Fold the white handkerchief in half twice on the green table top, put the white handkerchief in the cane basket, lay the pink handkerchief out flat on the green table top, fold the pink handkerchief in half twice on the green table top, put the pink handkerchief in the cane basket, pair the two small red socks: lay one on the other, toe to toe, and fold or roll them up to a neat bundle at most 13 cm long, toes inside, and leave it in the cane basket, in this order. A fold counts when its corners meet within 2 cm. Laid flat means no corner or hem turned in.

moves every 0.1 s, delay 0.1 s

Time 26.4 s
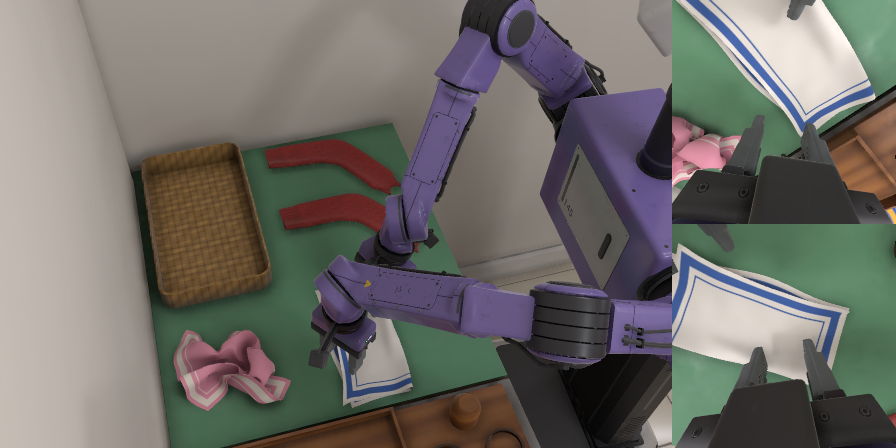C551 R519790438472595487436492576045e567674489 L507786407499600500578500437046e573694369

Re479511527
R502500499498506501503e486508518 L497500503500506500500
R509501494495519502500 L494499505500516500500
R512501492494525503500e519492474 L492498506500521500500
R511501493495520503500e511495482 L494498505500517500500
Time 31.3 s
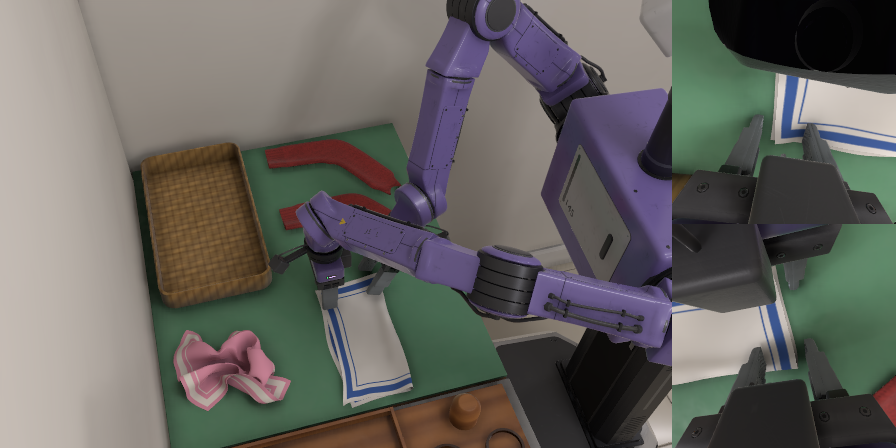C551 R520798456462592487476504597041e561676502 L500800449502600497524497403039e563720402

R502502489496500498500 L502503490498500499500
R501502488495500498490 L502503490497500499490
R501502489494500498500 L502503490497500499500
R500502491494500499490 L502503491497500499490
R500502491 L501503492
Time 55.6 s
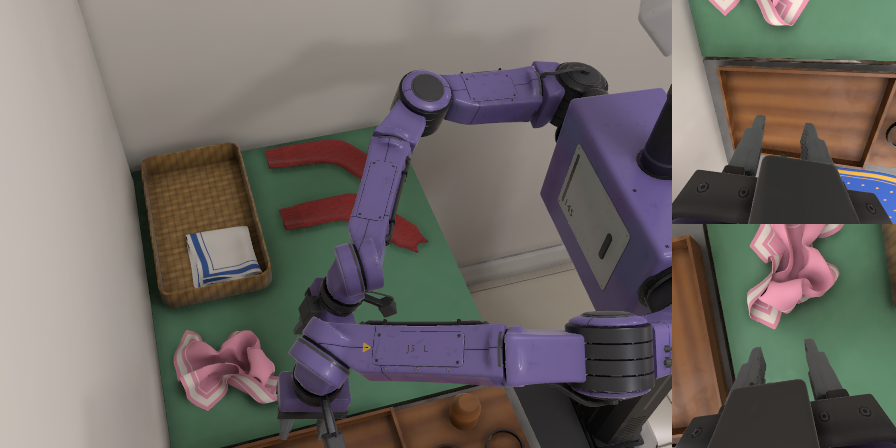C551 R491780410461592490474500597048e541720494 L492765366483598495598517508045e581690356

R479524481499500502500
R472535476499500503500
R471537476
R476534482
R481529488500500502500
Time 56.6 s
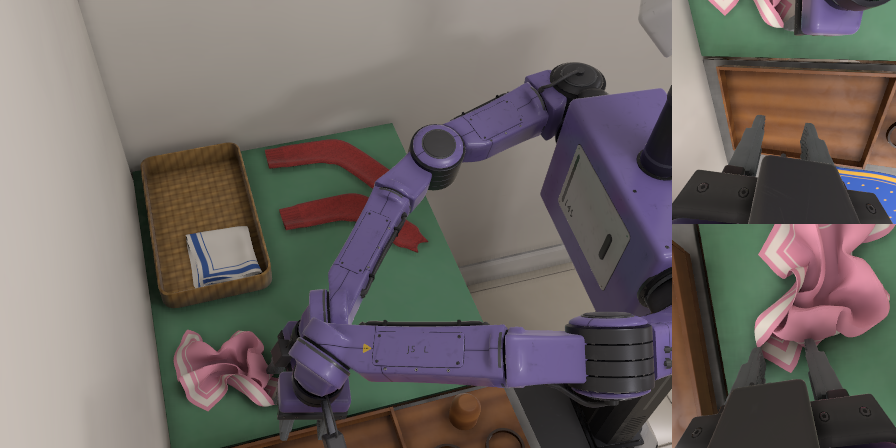C551 R479798400458590489474499597048e547734476 L492765366483598495598517508045e581690356

hold
hold
R500502500500500500490
R500502500500500500490
R499502500500501500490
R499502501500501500490
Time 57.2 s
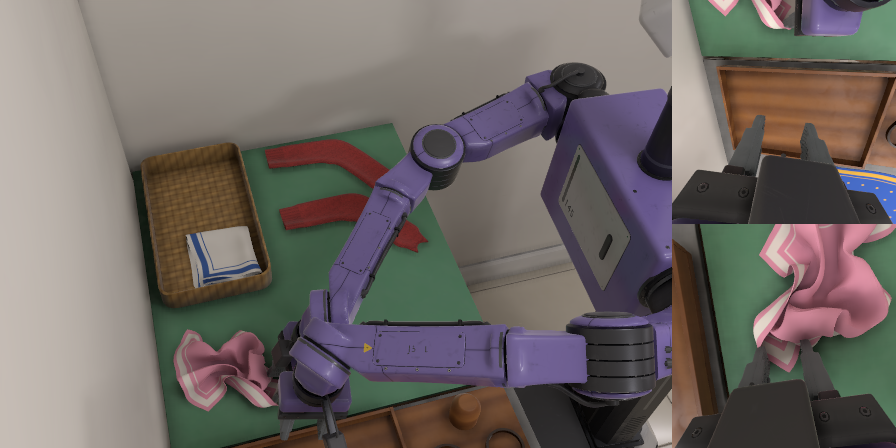C551 R479798400458590489474500597038e547734476 L492765366483598495598517508045e581690356

R499502501500501500490
R499502501500501500490
R499502501500500500490
R499502500500499500491
R500502500500499500495
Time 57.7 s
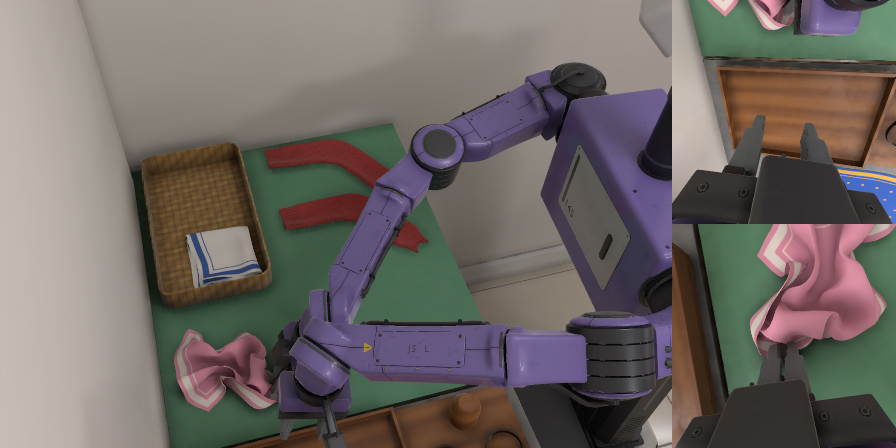C551 R479798400458590489475500597009e547734476 L492765366483598495598517508045e581690356

hold
hold
hold
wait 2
R502496504 L489500501502487503504
R504490508500499500500 L479501502504474507506
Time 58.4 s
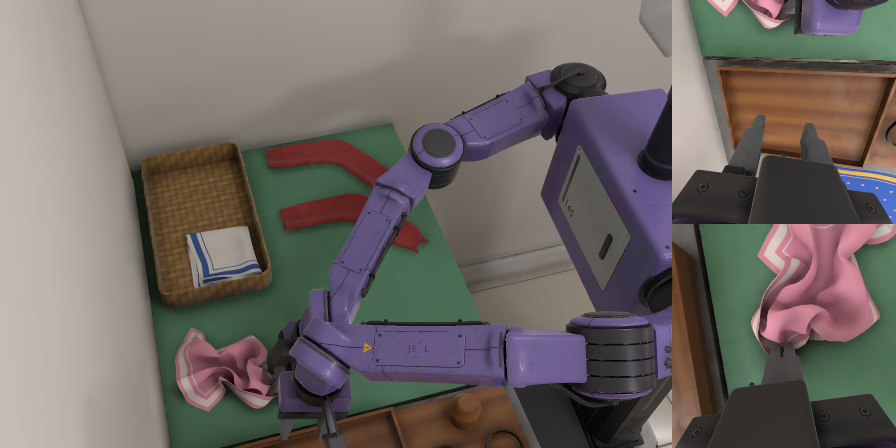C551 R479798400458590489474500597002e547734476 L492765366483598495598517508045e581690356

R505486512499497500500 L473504506507463509500
R505486515498495499500 L475506511509459510500
R505490518497492498500 L480511515511458510500
R504493520496490497500 L483514519512458510500
R503495521495488497500e489500542 L486517522513458510500e495500514
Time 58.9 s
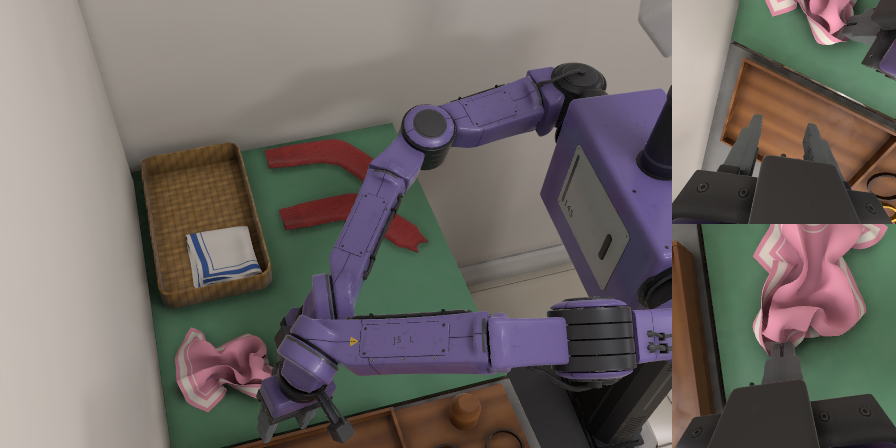C551 R480795404458590486471501596002e543730485 L484766368477597495586523546051e577691363

R503496522494488497500 L487517523514458510500e493498522
R503496522494487496500 L488518524514459510500e493498525
R503497522494487496500 L488518524514459510500e492499531
R503497522494487496500 L488518524514459510500e492501532
R503497522494487497500 L488518523514458510500
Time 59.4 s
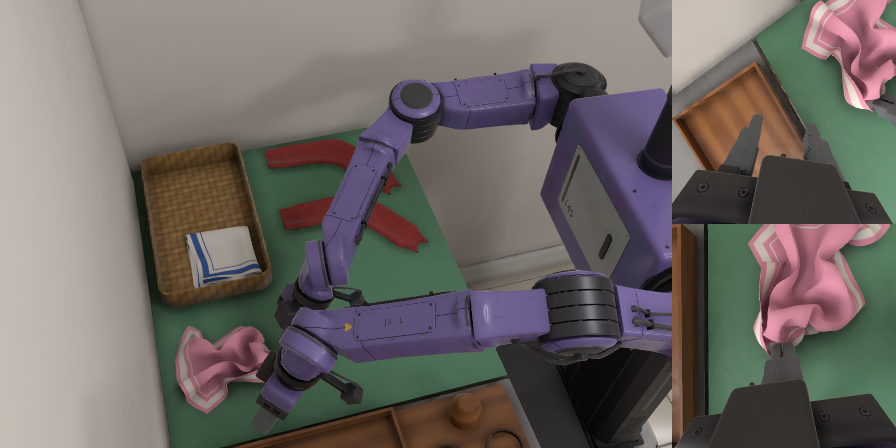C551 R482793413466590473455510589002e539730502 L478774377466594495537518591051e574690372

R503497522494487497500 L488518523513458510500
R503497521494488497500 L489517522513461509500
R502498515496491498500 L492512517509471507500
hold
hold
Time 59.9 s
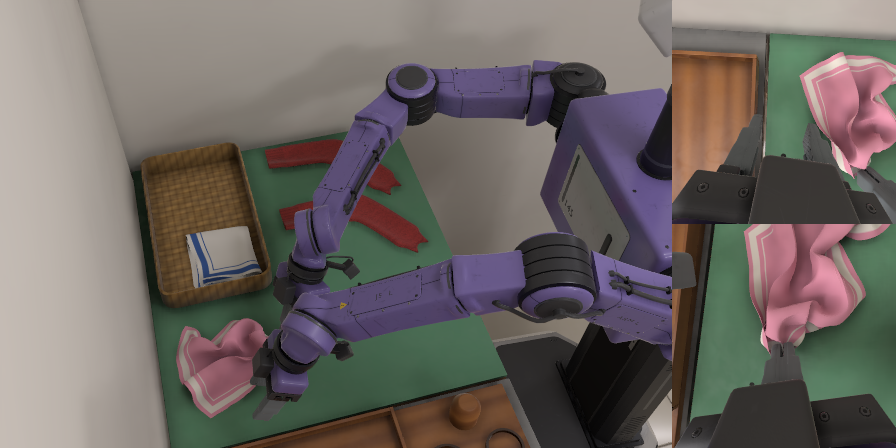C551 R483792421475589461441519579002e539733515 L474781386458590490483503598051e571693386

R501500500
R501500500500500499500 L500500500
hold
hold
hold
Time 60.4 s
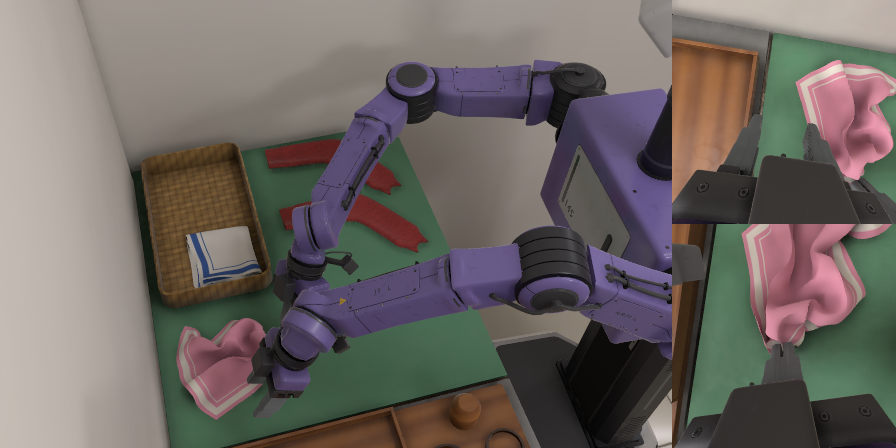C551 R483791422477589460440520578002e539733516 L473781387457590489477501597051e571693388

L478505500499503506496
L456511500498506512494
L443518500497507516500
L445523500497507516500
L459528500498505512500
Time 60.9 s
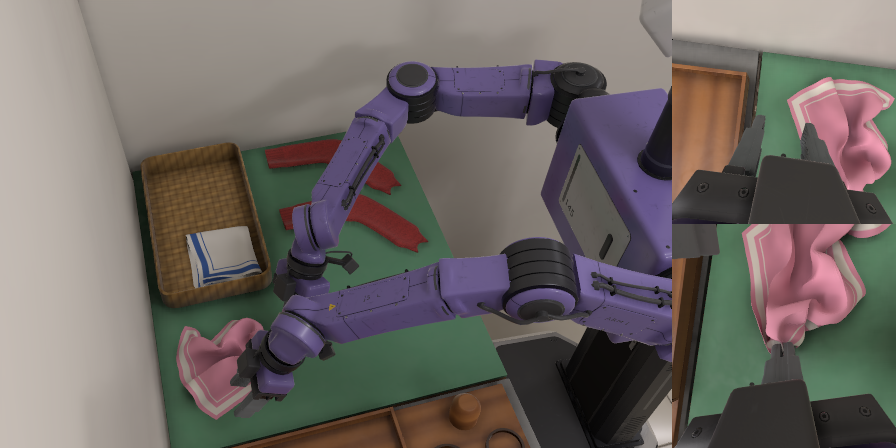C551 R483791422477589460440520578002e539733516 L463784387449585490481500598045e567701388

L475531500499504508500
L488531500
L495527500500501503500
L498519500
hold
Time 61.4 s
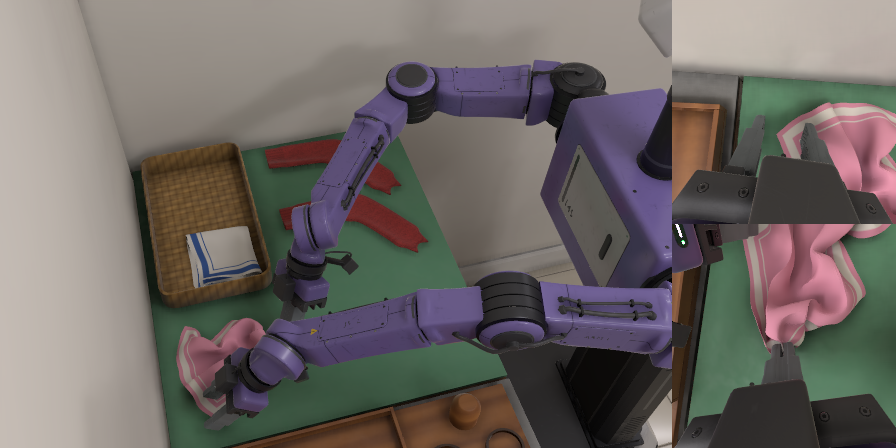C551 R483791422477589460440520578002e539733516 L452795387440579491486500599045e562718388

hold
hold
hold
hold
L500501502
L499501504499500500489
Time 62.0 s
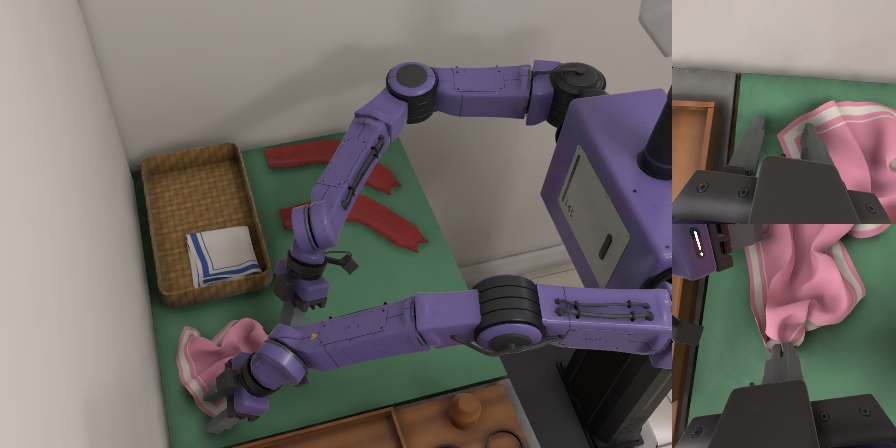C551 R483791422477589460440520578002e539733516 L452798387439579491486500599044e562720388

L499501507
L499501508499500500483
L499501508
L499501507500500499490
L499501507
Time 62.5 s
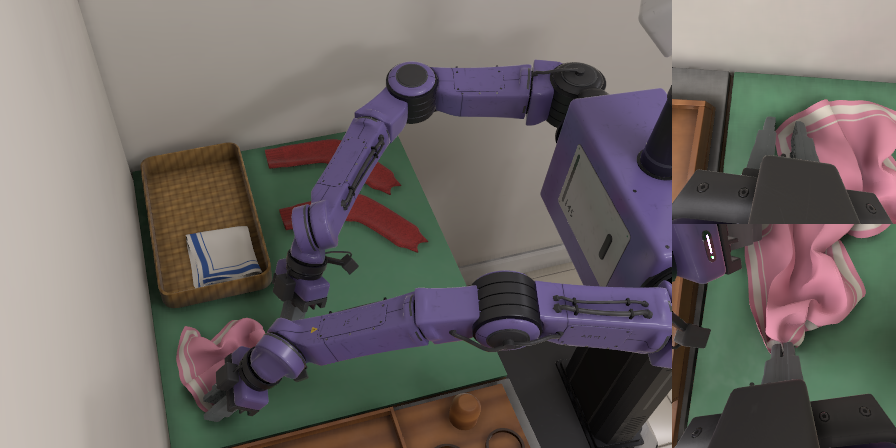C551 R483791422477589460440520578002e539733516 L452798390439578491486501599012e562720390

L499501507500501500494
L499501506500501500494
hold
hold
hold
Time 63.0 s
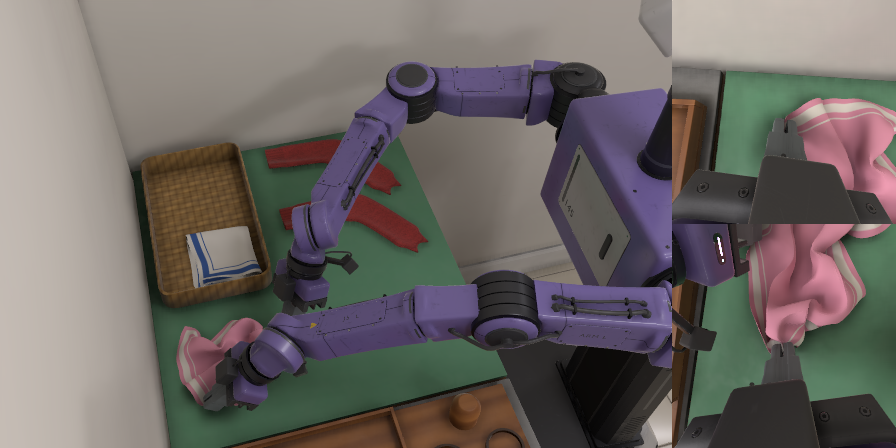C551 R483791422477589460440520578002e539733516 L451798392439579491487501599002e562721391

L500501500500499500500
hold
hold
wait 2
R500495503 L505488501
R500488506 L510475502
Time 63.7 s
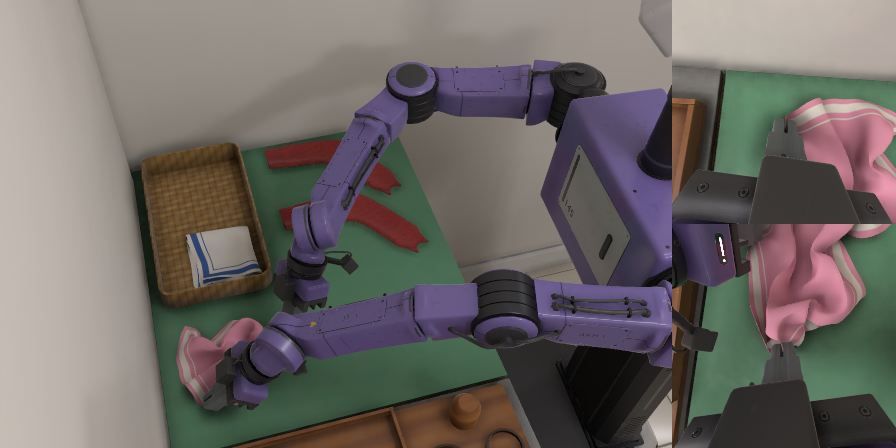C551 R483791422477589460440520578002e539733516 L451798392439579491486501599002e562721392

R500480511 L517462504
R501472514e502491515 L524455505
R501465519 L531452507
R500458523 L537450508
R500453526 L543449509
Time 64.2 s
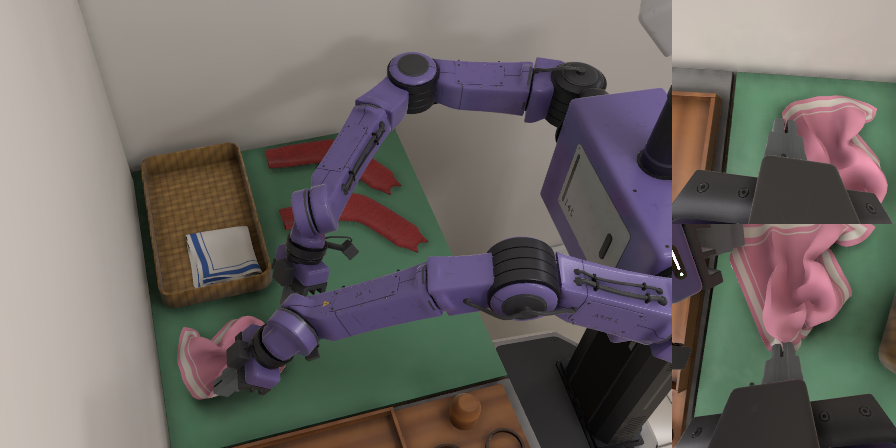C551 R483784426477589460440520578002e540730520 L458785393438578491486501599002e566703394

R501449528 L546447510501500499500
R501448528502498499500e506478518 L546447510502498496500e541447501
R501449527506496498500e505478509 L544449510503495492500e538456496
R500451524511492496500e502477495 L540452509505491485500
R500453522516488494500 L537454508507487478500
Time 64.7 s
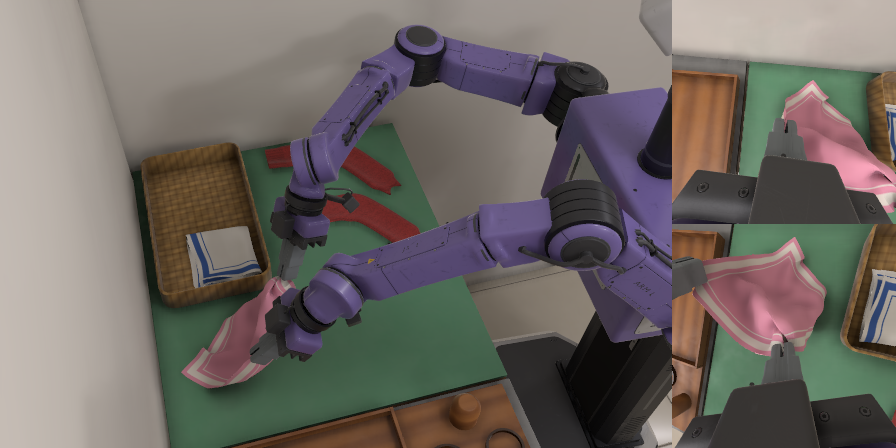C551 R483764437478589461439519577002e542721528 L475764397441580491484500599002e581680396

R500456520521485492500 L534455507510483471500
R500457518525482491500 L532455507512481466500
R500457517527480490500 L530456508514479463500
R500459516527480490500 L528459506513479463500
R500469511520485493500 L520469504509485472500
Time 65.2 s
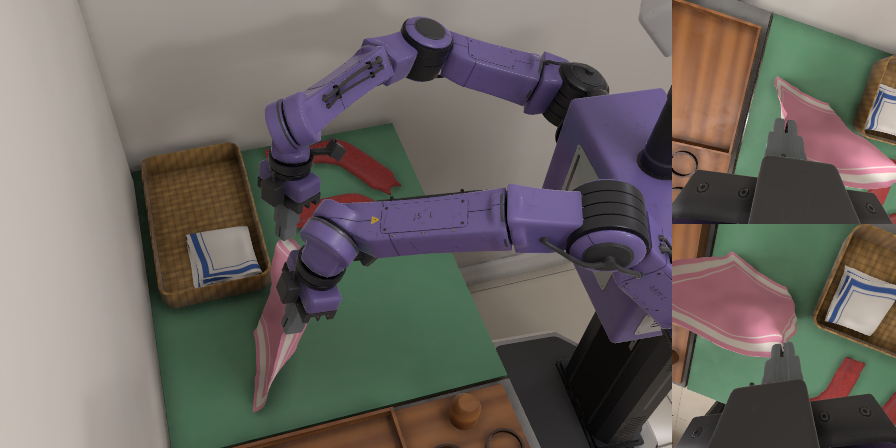C551 R483748445491598480428507569002e542709516 L487748400470595492465497594002e583677391

R500482506512491496500 L512482501
L505493500502497493500
R501498502
hold
hold
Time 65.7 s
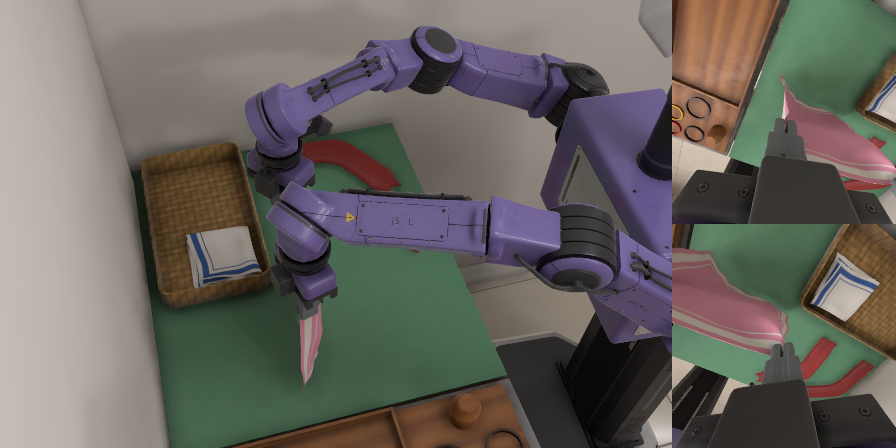C551 R483739448500600500418500557002e543704503 L493739401499600499450500587002e577684390

hold
hold
hold
hold
hold
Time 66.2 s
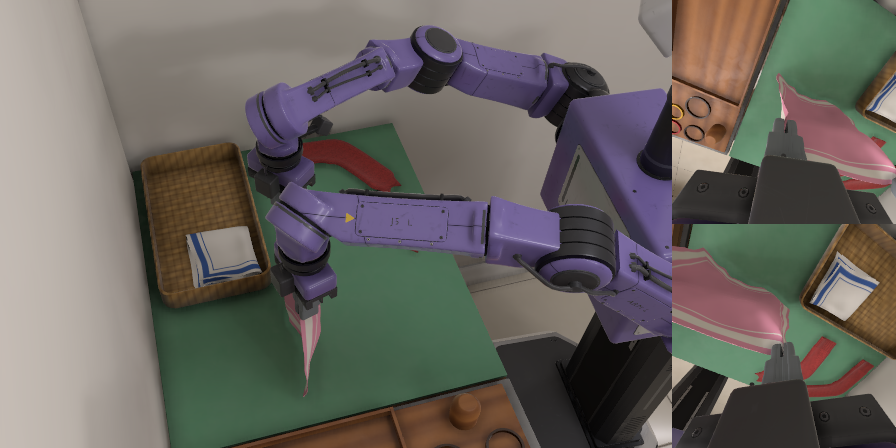C551 R483739448500600501418500557002e543704503 L493739401500600499450500587002e577684390

hold
hold
hold
hold
hold
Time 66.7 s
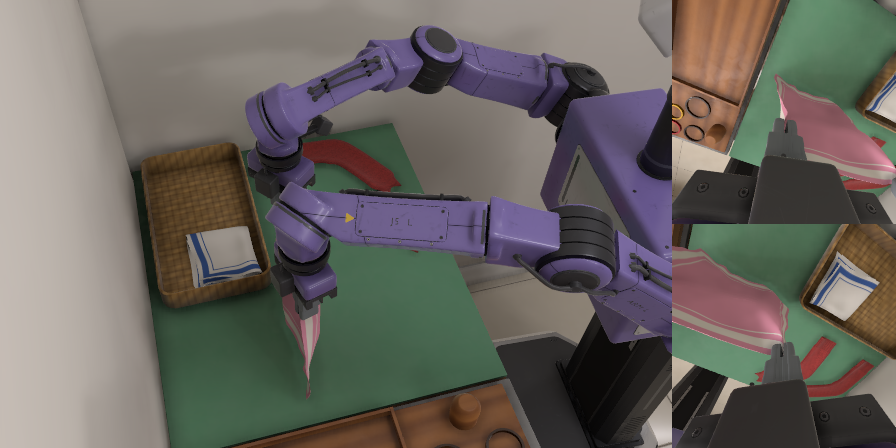C551 R483739448500600501418500557002e543704503 L493739401500600499450500587002e577684390

hold
hold
hold
hold
hold
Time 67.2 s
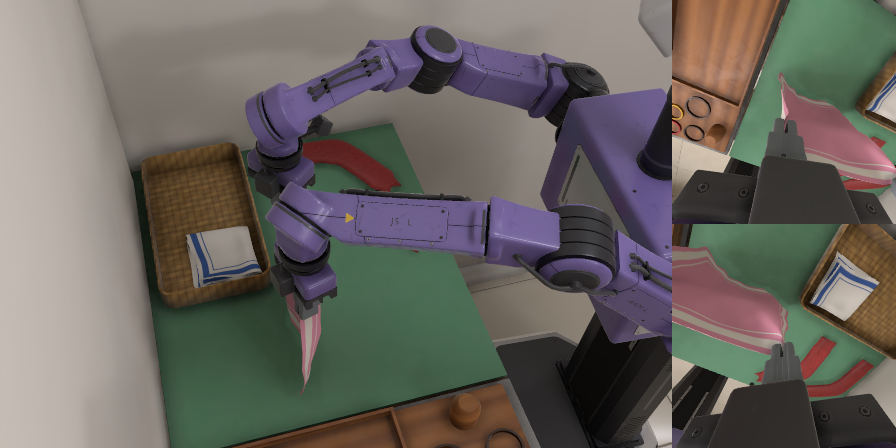C551 R483739448500600501418500557002e543704503 L493739401500600499450500587002e577684390

hold
hold
hold
hold
hold
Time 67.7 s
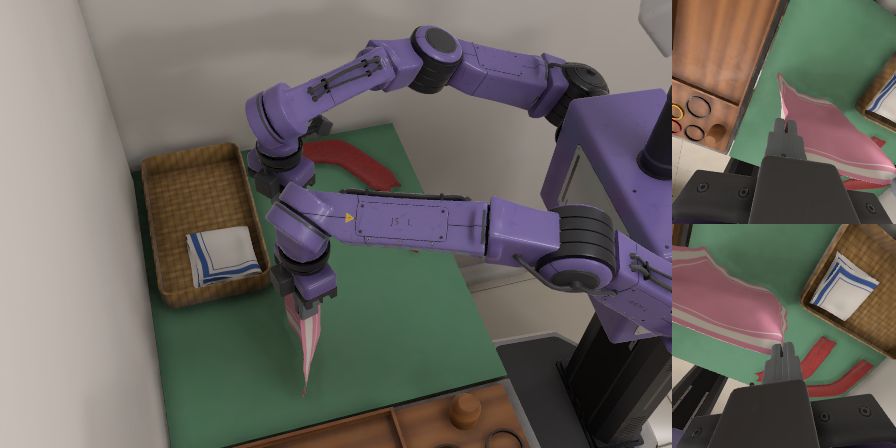C551 R483739448500600501418500557002e543704503 L493739401500600499450500587002e577684390

hold
hold
hold
hold
hold
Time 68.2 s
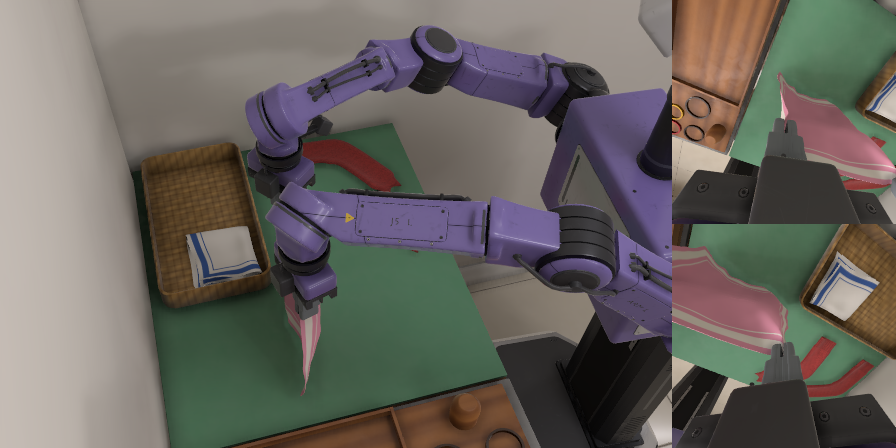C551 R483739448500600501418500557002e543704503 L493739401500600499450500587002e577684390

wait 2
Le498502490
Le497504482
Le495507477
Le495509476
Le494511477
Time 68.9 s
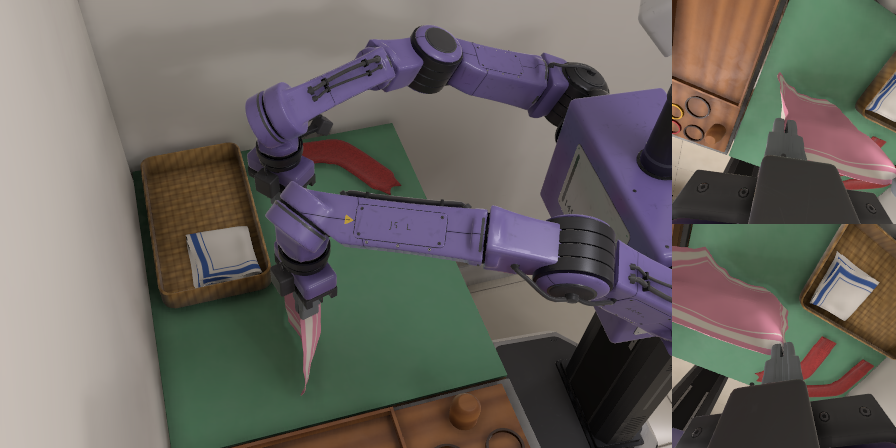C551 R483739448500600501418500557002e543704503 L494739402500600499450500587002e576685386

Le493513477
Le493514479
R501505500 L501505500e495513480
R503516500e496509511 L503516500e498509482
R512524503e495511524 L512524502e505500479
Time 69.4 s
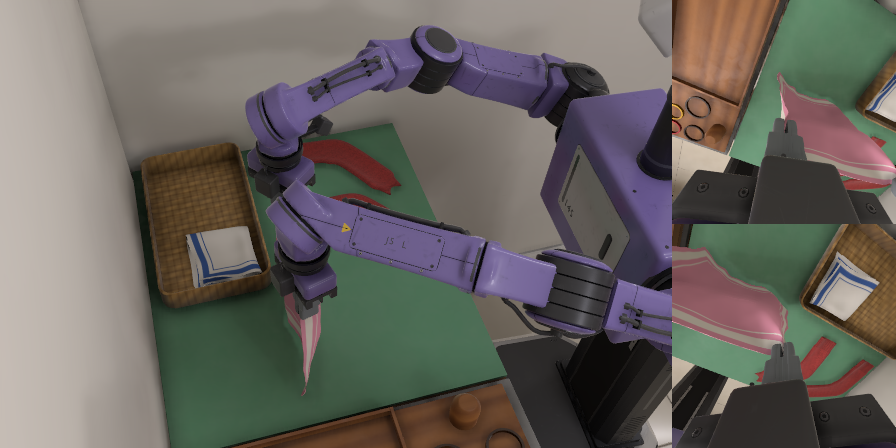C551 R483739448500600501418500557002e543704503 L494739401500600499450500587002e574690377

R525527506500500501500e497510539 L525526505500500501500e515488473
R540525509499500502500e501506550 L540525509500500502500e525479468
R551522511e505503554 L551522512500500503500e531475467
R557522512499500503500e507503552 L557522512499500504500e532476470
R557524512499500503500e509505547 L557524512499500504500e530479474
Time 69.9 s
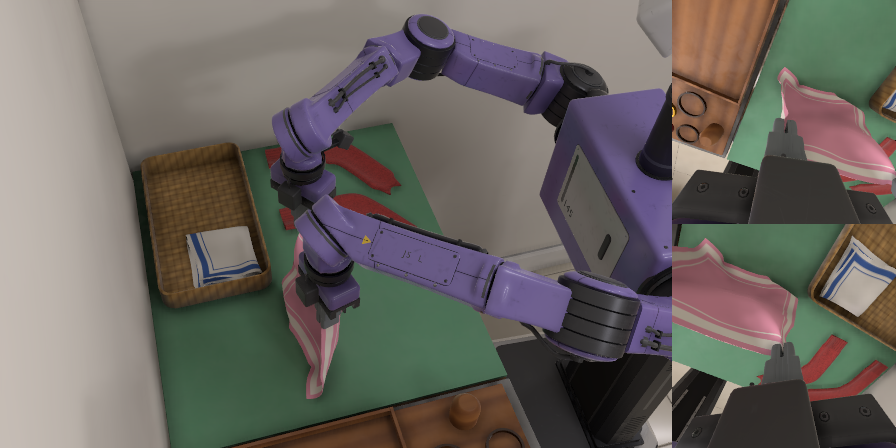C551 R491748450499600500418499557002e543707518 L501748403498600499450500586002e579686366

R554529512499500503500e509508542 L554529511499500505500e528484478
R551534511499500504500e509511537 L551534510499500505500e524487483
R548538511499500505500e509513533 L548538510499500506500e520490487
R547542510499500506500e508515529 L546541510499500507500e516490493
R545544510499500506500e507517526 L544544509499500508500e512491498
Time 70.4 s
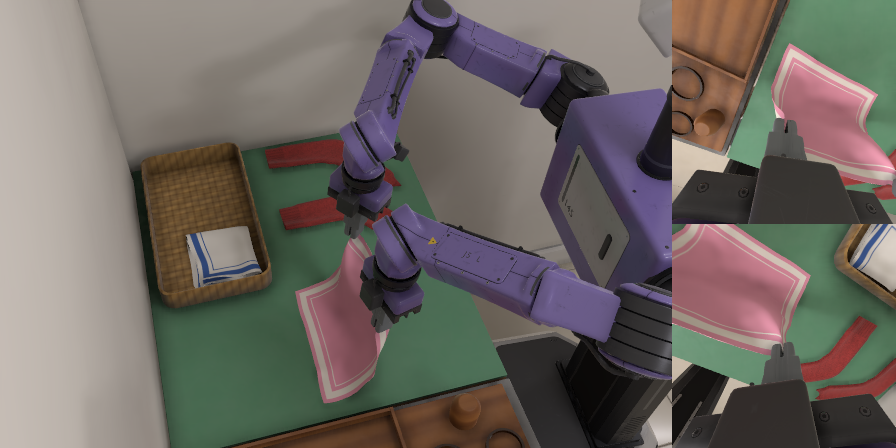C551 R514760455492600499418494557002e546710535 L524761408490599497450498586002e590679358

R542544509499499506500e506518522 L542544509498500508500e508490505
R539543508498499506500e505518518 L539544508498501508500e504490511
R536543508498500506500e504518515 L536543507498501508500e500490519
R533543507498500506500e503518511 L533543506499500508500e497490526
R530542507499500506500e502519508 L530542506499500508500e493491534
